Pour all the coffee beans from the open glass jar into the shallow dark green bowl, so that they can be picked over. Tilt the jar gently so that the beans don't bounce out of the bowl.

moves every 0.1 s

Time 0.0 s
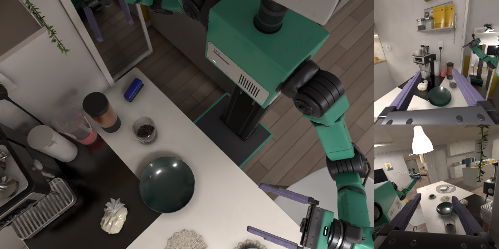C571 R455647361539510408411530465080e479694430 L536652256406507533533495594080e613694288

R501499501 L501499501
L499501504
L495503508499500499500
L487507516499499497500
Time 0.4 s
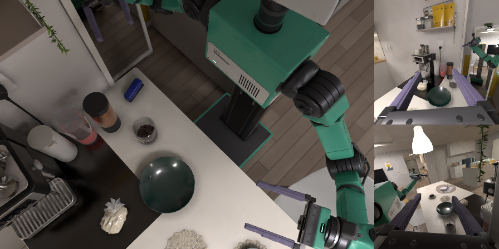C571 R455647361539510408411530465080e479694430 L534653258406509533533495594080e613695288

L479512524498499495500
L474517531497499494500
L472521535497499494500
L471523536497499494500
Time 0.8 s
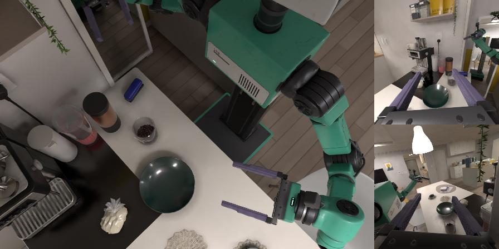C571 R455647361539510408411530465080e479694430 L522661271407518531531495595080e613698293

L471524536498499494500
L472526535498499494500
L473527535497499494500
L473528534497499494500
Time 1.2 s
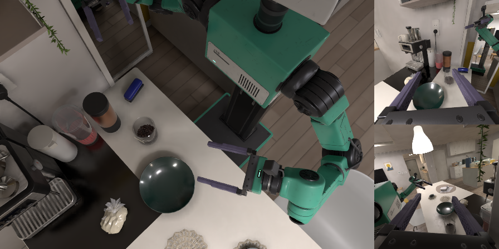C571 R455647361539510408411530465080e479694430 L511671284408526529529496596080e614700297

L473529534497499493500
L474531533498499493500
L475532532498499494500
L475533531497499494500
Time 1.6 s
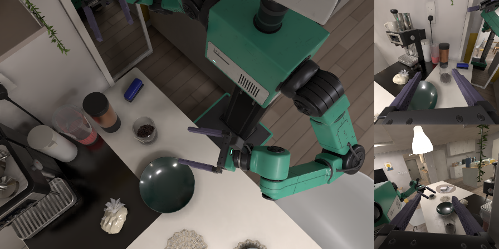C571 R455647361539510408411530465080e479694430 L497686300411537526527497596080e614698294

L476534530497499493500
L476536528497499493500e477510493
L477538527497499493500e472516501
L478539525497499493500e472518506
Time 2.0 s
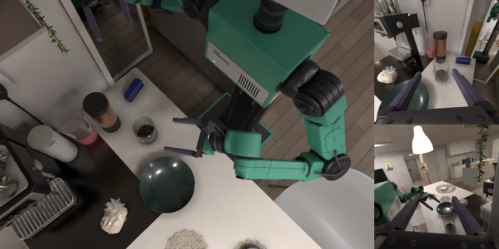C571 R455647361539510408411530465080e479694430 L486702311415547523525498597080e605702291

L479541523497499492500e473518510
L483540518497499492500
L486536513497499494500
L491528507498500495500
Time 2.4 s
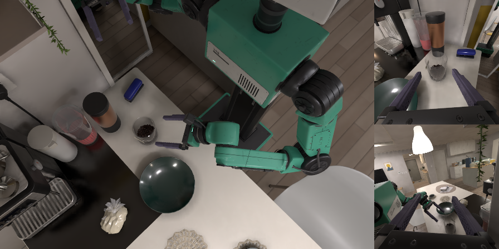C571 R455647361539510408411530465080e479694430 L478718318419555520524500597080e595709296

L496518503499500497500
L499510501
hold
hold
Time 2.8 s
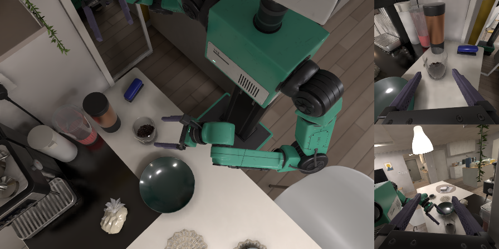C571 R455647361539509408411530465080e479694430 L477722319420557519524500597080e594709297

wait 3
L502498499
hold
L502499500
hold
hold
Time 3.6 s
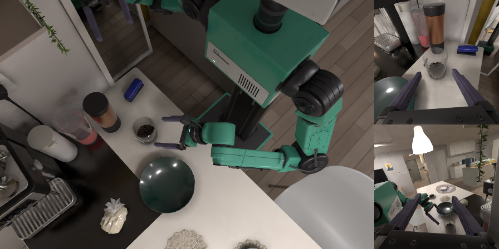C571 R455647361539509408411530465080e479694430 L478721319420557519524500597080e594709297

L498502501
L493506502500500499500
L488509503
L485511504
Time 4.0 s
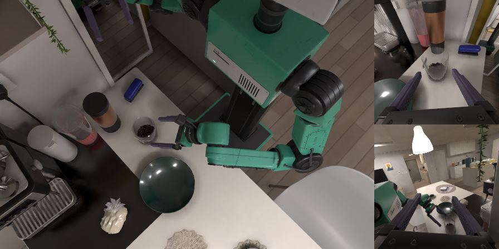C571 R455647361539509408411530465080e479694430 L473725319421558519524500597080e590711297

L484512504
L485512504
L486511504
L487511504
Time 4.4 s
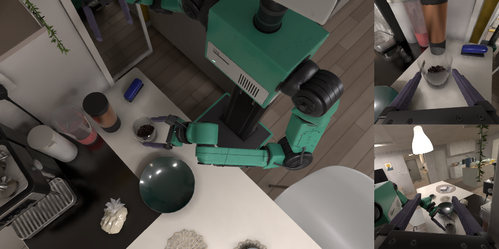C571 R455647361539509408411530465080e479694430 L466730321421558519524500597080e584712300

L487510503
L489508503
L492506502
L496503501500500500460
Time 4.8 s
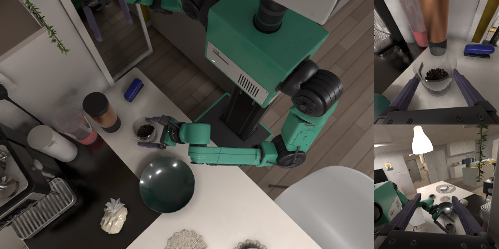C571 R455647361539509408411530465080e479694430 L462734322421558519524500597080e580713301

L499501501500500500460
L500500501500500500460
L501500500500500500490
L501500500500500500490
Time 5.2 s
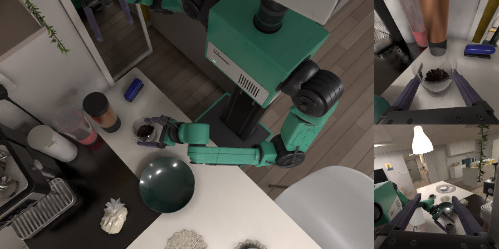C571 R455647361539509408411530465080e479694430 L461734322421558519524500597075e579713301

L501500500500500500490
hold
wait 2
L500494500500499501500
L500487500
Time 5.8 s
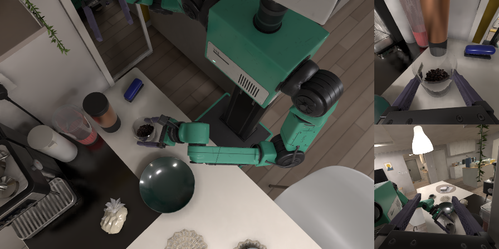C571 R455647361539509408411530465080e479694430 L461733322421558519523500597075e579713301

L502474499499498501500
L506465496500496500500
L510465493503493497500
L513472491505490494500e492501505
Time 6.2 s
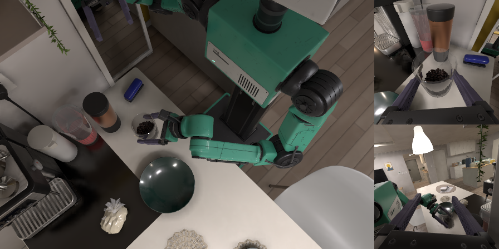C571 R455647361539509408411530465080e479694430 L463720320421560514515497599075e577713301

L514480490507490492500e491502506
L514485491509491491500
L515488490510492491500
L517490489510492491500
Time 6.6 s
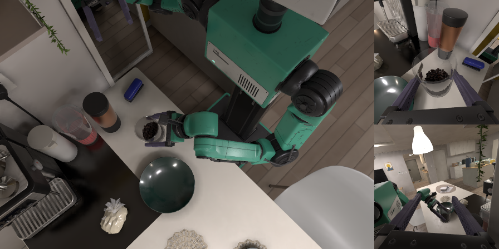C571 R455647361539509408411530465080e479694430 L468715317427567512503485599075e574713302

L519492488511493491500
L520494488511493491500
L521496487511492491500
L521497486511492491500
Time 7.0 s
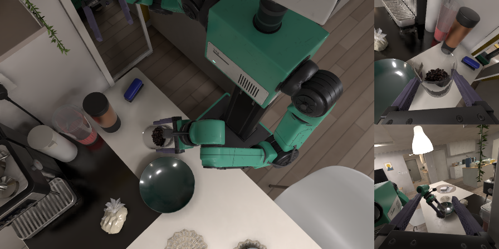C571 R455647361539509408411530465080e479694430 L478712311435574517487468594075e573713301

L522499486512493492500
L522501486512493493500
L522503485512492493500e512497492
L522505486511493493500
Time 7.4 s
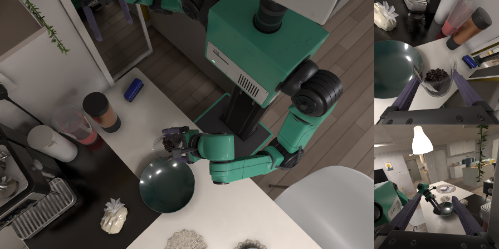C571 R455647361539509408411530465080e479694430 L486713305441577523473454585075e577712300

L519505488510494494500
L515505491509495495500
L510504494506496496500
L506503496504497498500
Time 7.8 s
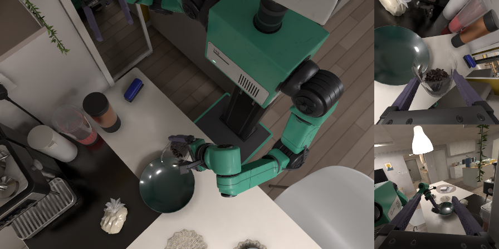C571 R455647361539509408411530465080e479694430 L492716301444578528464447577075e581712300

L504501499
hold
hold
hold
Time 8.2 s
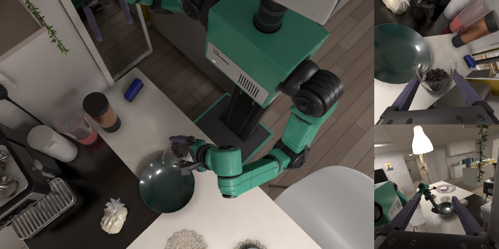C571 R455647361539509408411530465080e479694430 L492716301444578529464446576075e582712300

hold
L501501500502501499500
L502502500506501497500
L502503501510501495500e495498493
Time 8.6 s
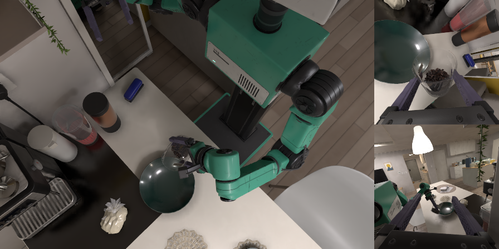C571 R455647361539509408411530465080e479694430 L492717301447578534463443573075e580712300

L502504501513500494500e496495488
L501503500514500493500e496494486
L501502499515500494500e496493486
L502501499514500494500e496493486
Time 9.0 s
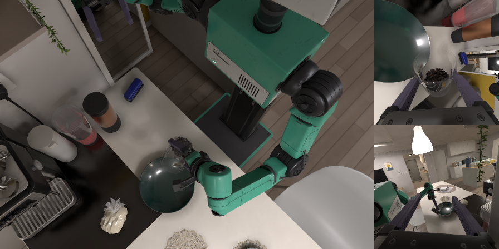C571 R455647361539509408411530465080e479694430 L492719301454573550457432560075e579710294

L502500499514500493500e496493487
L501499498513500494500e496492487
L500499498511499495500e497492488
L500499498510499496500
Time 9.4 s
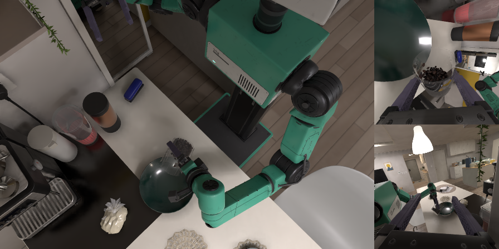C571 R455647361539509408411530465080e479694430 L492719301460567563450427546075e577707289

L501499498509500496500e495495493
L501498499509500496500
L501499499508500496500e496495493
L500499498507500497500
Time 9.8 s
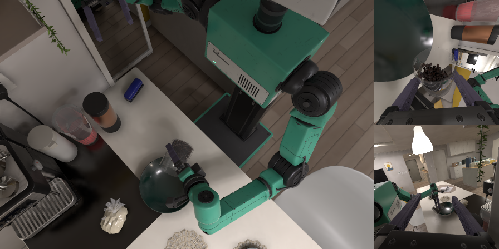C571 R455647361539509408411530465080e479694430 L492719300464560571446424537075e576705286

L500499498506500497500
L500498499505500498500
L501498499504500498500e498497496
L501498499504500498500
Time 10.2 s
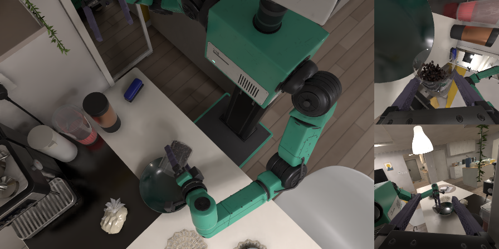C571 R455647361539509408411530465080e479694430 L491719299466556576443424531075e574704285

L501499499505500498500e499496495
L501499499505500498500
L501499498504499498500
L501499499504500498500
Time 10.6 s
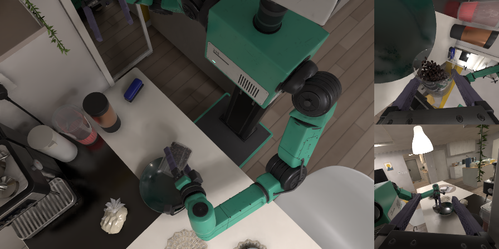C571 R455647361539509408411530465080e479694430 L491719299467552579441424526075e573703284

L501499499504500498500
L501498499504500498500
L500498499504500499500
L500499499504500499500
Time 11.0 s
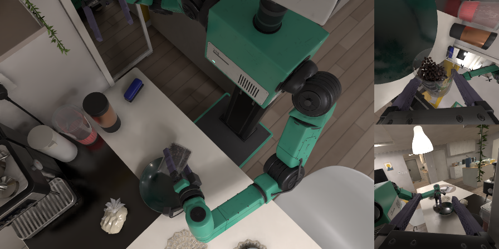C571 R455647361539509408411530465080e479694430 L491718298469548582439424522075e571703284

L501499499504500498500e497497497
L501498499504500498500
L501498498504500498500e498495495
L501499499504500498500
